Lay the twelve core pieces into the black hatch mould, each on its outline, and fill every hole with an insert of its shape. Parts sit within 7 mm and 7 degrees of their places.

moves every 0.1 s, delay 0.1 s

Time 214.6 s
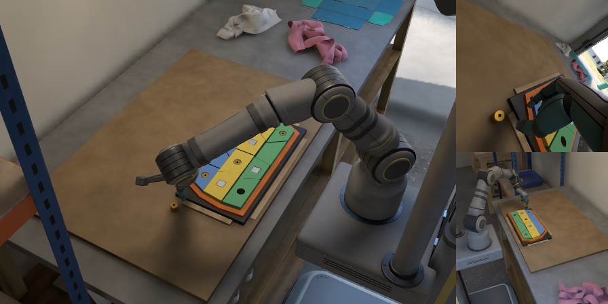C543 R474722450501600500505500600016t513519605i513559606m506537562e546651447

R487502494500492501500
hold
R498500500
hold
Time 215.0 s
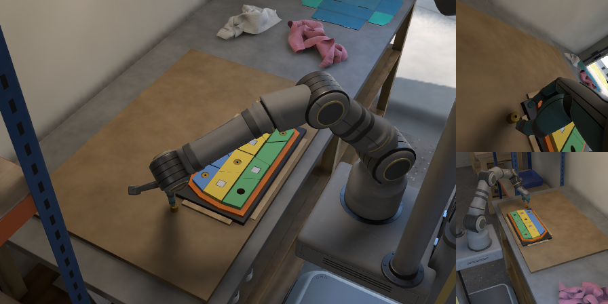C543 R471723448500600500498500600016t513519605i513559606m506537562e545652446

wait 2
R501504502
R501508502
R501513502
R500515502
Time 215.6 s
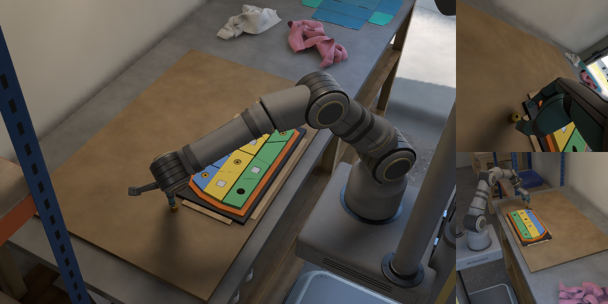C543 R471725449500600500498500600016t513519605i513559606m506537562e544653446

R500515502
R500513502
R501510502
R501507502
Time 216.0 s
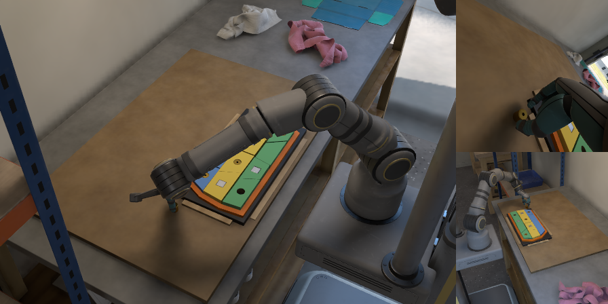C543 R471730449500600500498500600016t513519605i513559606m506537562e543654446

R500504502
hold
R500500501
Rt500504500i500495500
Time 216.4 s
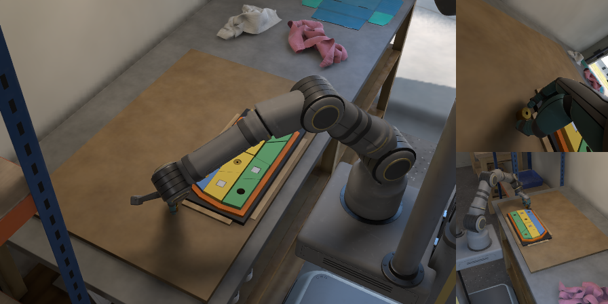C543 R471731449500600500498500600016t513519605i513559606m506537562e543654446

Rt499506500i500493500
Ri500493500
Rt500505500i501492500
Ri500496500
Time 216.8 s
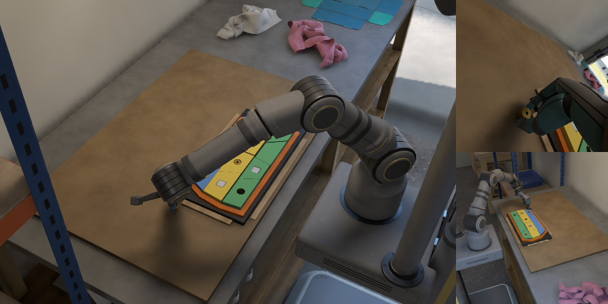C543 R471731449500600500498500600008t512524605i513553606m506537562e543654446

Rt501504499i501494498
Rt501509497i501491496m500500498
Rt501512496i502489496m500500497
R500499501
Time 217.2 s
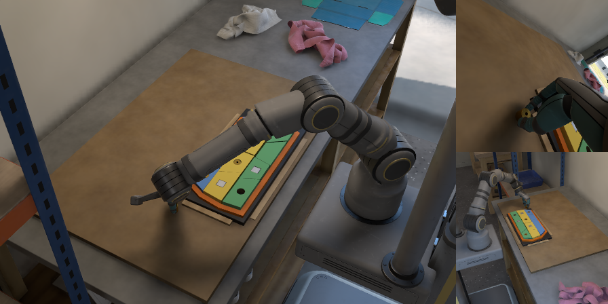C543 R471731449500600500498500600007t513525605i513551605m506537561e543654446

R500494501t501512497i502489497m500500497
R500488501t501511497
R501480501m500500497
R502474501
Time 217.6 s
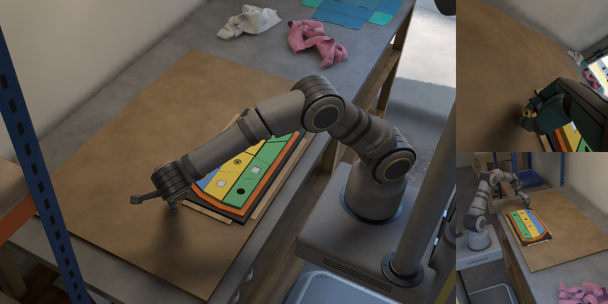C543 R471729449500600500498500600006t512525604i513551606m506537558e544653446

R506471502499500499500
R512471504498500498500m500500498
R524478507497500497500
R536486510496500496500
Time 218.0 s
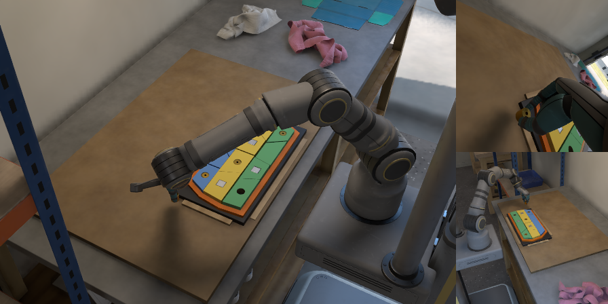C543 R473720450501600499498501600006t512525604i513551606m506537555e549649448

R548494512495500495500t502511497m500500498
R555499515495500494500
R557502515494500493500
R556503515494500493500
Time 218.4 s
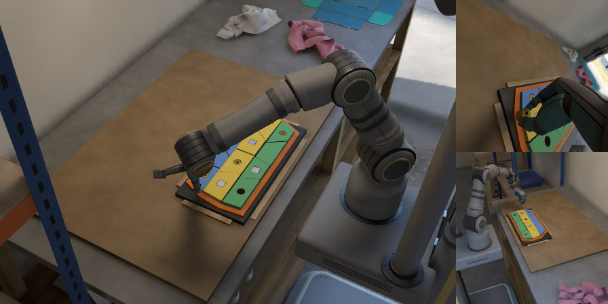C543 R490718453506600493498507600006t513525604i513551606m506537553e562640453

R548504512495500494500
R539504510496500495500
R526504507
R516502505
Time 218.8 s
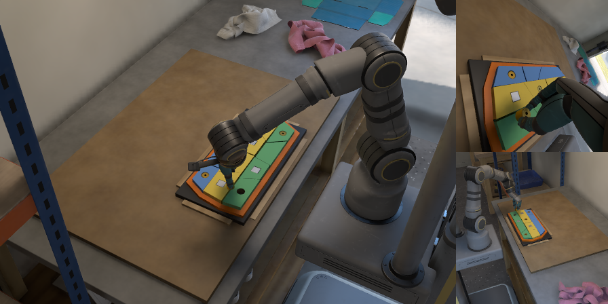C543 R506719457513598488498513599006t513525604i513551606m506537553e573636456

R507501503499501499500
hold
hold
R500500501500500499500
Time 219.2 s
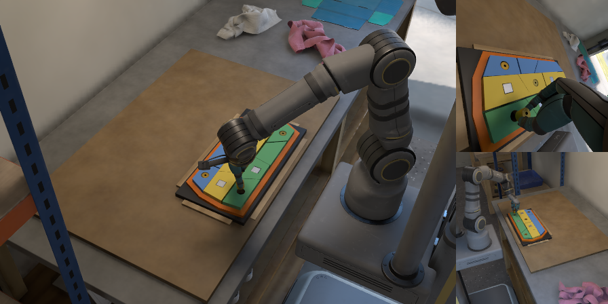C543 R509719458514598486499514599006t513525604i513551606m506537553e574635456

hold
hold
R499499500504499499500
R498498499507498498500
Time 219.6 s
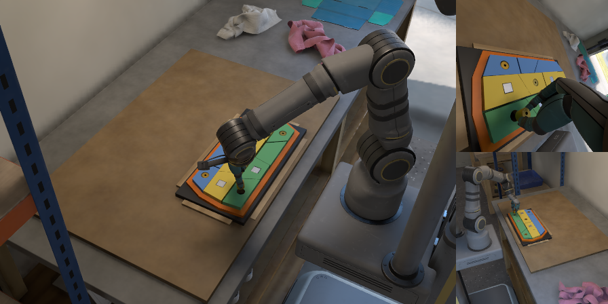C543 R509719458515598487499514599006t513525604i513551606m506537553e573635456

R499502499507498498500
R501506500504499499500
R502509501
R501508501
